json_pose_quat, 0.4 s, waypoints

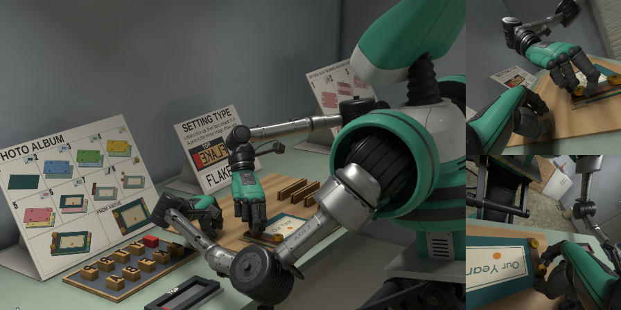R 452 32 820, -1 2 -100, -75 66 2, 30, tips 15 24 124, 23 69 126, 6 70 125, -10 40 66, -21 39 60. L 540 71 806, -4 -51 -86, -25 84 -48, 12, tips 15 -33 124, 21 -61 126, 4 -61 125, -12 -61 122, -28 -64 109. Base. Camera -424 1378 1522, 55 -78 -31, -82 -57 0
{"right": {"position": [0.452, 0.032, 0.820], "rotation": [0.000, -0.415, 0.910, 0.009], "gripper": 0.030, "thumb": [0.015, 0.024, 0.124], "index": [0.023, 0.069, 0.126], "middle": [0.006, 0.070, 0.125], "ring": [-0.010, 0.040, 0.066], "little": [-0.021, 0.039, 0.060]}, "left": {"position": [0.540, 0.071, 0.806], "rotation": [0.052, 0.117, -0.957, 0.259], "gripper": 0.012, "thumb": [0.015, -0.033, 0.124], "index": [0.021, -0.061, 0.126], "middle": [0.004, -0.061, 0.125], "ring": [-0.012, -0.061, 0.122], "little": [-0.028, -0.064, 0.109]}, "base": [0.000, 0.000, 0.000]}

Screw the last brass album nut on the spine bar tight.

{"right": {"position": [0.455, 0.034, 0.820], "rotation": [-0.004, -0.792, 0.611, 0.003], "thumb": [0.015, 0.025, 0.124]}, "left": {"position": [0.540, 0.071, 0.797], "rotation": [0.055, 0.118, -0.957, 0.258], "gripper": 0.030, "thumb": [0.013, -0.016, 0.127], "middle": [0.004, -0.061, 0.126]}}
